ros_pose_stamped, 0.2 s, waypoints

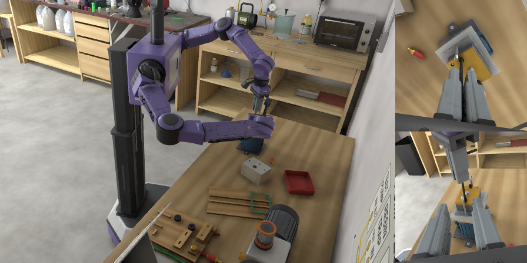R 540 -179 267, -4 95 -31, 100 4 0, 29. L 536 -40 237, 0 0 -100, -45 90 0, 8. Base. Camera 451 -1417 934, -11 84 -53, 98 17 6
right_pose: {position: {x: 0.5403, y: -0.1791, z: 0.2672}, orientation: {x: -0.560, y: -0.585, z: -0.408, w: 0.422}}
right_gripper: {position: 0.0295}
left_pose: {position: {x: 0.5357, y: -0.0399, z: 0.2365}, orientation: {x: -0.229, y: 0.973, z: 0.001, w: 0.000}}
left_gripper: {position: 0.0081}
base: {forward: 0.0000, left: 0.0000, turn_left: 0.000}

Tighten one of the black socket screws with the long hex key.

right_pose: {position: {x: 0.5403, y: -0.1789, z: 0.2674}, orientation: {x: -0.560, y: -0.585, z: -0.408, w: 0.422}}
left_pose: {position: {x: 0.5361, y: -0.0401, z: 0.2364}, orientation: {x: 0.021, y: 1.000, z: 0.003, w: -0.001}}
left_gripper: {position: 0.0002}
